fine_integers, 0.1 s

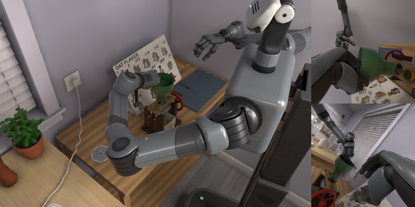R 333 -354 340, 40 50 -77, 48 60 64, 42, tips 17 17 124, 26 76 124, 6 76 125, -13 40 66. L 476 -93 301, 32 -55 -77, 67 71 -22, 0, tips 17 -40 122, 24 -54 124, 6 -56 124, -14 -43 56. Base. Camera 57 745 1090, 31 -65 -69, -90 -43 0
33325,-35412,33970,9146,26041,9457,4238,1675,1700,12380,2615,7551,12430,560,7627,12454,-1313,4042,6639,47604,-9283,30140,8561,24019,-5840,0,1677,-3999,12231,2409,-5350,12372,560,-5607,12430,-1358,-4298,5592,0,0,0

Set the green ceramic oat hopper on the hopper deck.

33297,-35385,33989,9145,26040,9455,4246,1688,1709,12382,2624,7545,12432,560,7620,12457,-1332,4040,6649,47503,-9257,29598,8590,24050,-5934,36,2238,-6804,10827,2311,-3893,11709,560,-4081,11575,-1342,-4254,5629,1,0,4
